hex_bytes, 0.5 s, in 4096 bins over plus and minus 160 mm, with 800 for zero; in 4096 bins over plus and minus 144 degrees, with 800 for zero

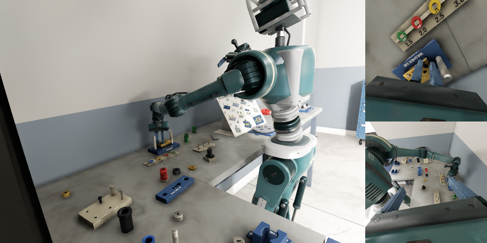R 265 -5 1219, -62 44 -65, -76 -11 64, 110. L -162 399 1134, 0 100 0, -99 0 10, 18. Base. Camera 461, -2 24 97, 100 8 0

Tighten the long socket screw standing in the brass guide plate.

8008008008008008000007FD7F87FD80280678BFFF800800800
